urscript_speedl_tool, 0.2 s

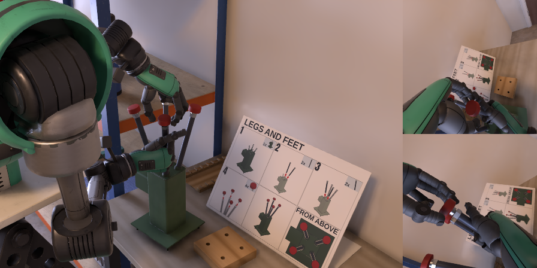R -69 577 1062, 35 -23 91, 94 9 -33, 0, tips 64 97 78, 22 44 57, 5 45 53, -12 44 53, -28 41 60. L -83 505 997, -4 98 20, -100 -5 3, 35, tips 15 -22 124, 24 -72 125, 7 -72 125, -10 -40 66, -22 -39 60. Base. Camera 897, 1 48 88, 100 -1 0

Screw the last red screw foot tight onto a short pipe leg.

speedl(in_tool([0.000, 0.000, 0.000, 0.00, 0.00, 0.00]), a=5) # right
rq_move(255) # right
set_thumb([0.000, 0.000, 0.000]) # right
set_index([0.000, 0.000, 0.000]) # right
set_middle([0.000, 0.000, 0.000]) # right
set_ring([0.000, 0.000, 0.000]) # right
set_little([0.000, 0.000, 0.000]) # right
speedl(in_tool([0.000, -0.002, -0.001, 0.01, 0.00, -2.06]), a=5) # left
rq_move(185) # left
set_thumb([-0.001, -0.018, 0.000]) # left
set_index([0.000, 0.026, 0.000]) # left
set_middle([0.000, 0.025, 0.000]) # left
set_ring([0.000, 0.000, 0.000]) # left
set_little([0.000, 0.000, 0.000]) # left
set_base([0.000, 0.000, 0.00])
